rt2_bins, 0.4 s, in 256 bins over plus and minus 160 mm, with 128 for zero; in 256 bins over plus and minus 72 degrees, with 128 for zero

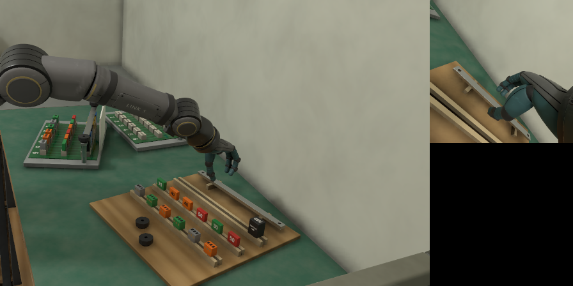R 707 -68 84, 15 3 -99, 97 21 15, 36, tips 13 15 104, 20 64 105, 5 64 105. Base. Camera 192 -928 590, 45 80 -39, 89 -45 11

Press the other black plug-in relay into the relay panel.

0 128 128 128 128 128 128 142 128 128 128 128 128 128 128 128 128 125 44 128
